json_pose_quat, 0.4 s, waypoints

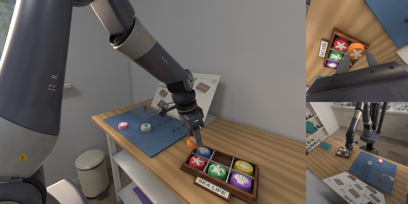R 545 -37 88, 26 -15 -95, 52 85 1, 49. Base. Camera 142 -275 388, 61 72 -33, 75 -66 -3
{"arm": {"position": [0.545, -0.037, 0.088], "rotation": [0.149, 0.267, 0.951, -0.039], "gripper": 0.049}, "base": [0.000, 0.000, 0.000]}

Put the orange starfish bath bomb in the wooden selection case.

{"arm": {"position": [0.583, -0.121, 0.070], "rotation": [0.151, 0.281, 0.947, -0.045], "gripper": 0.043}}
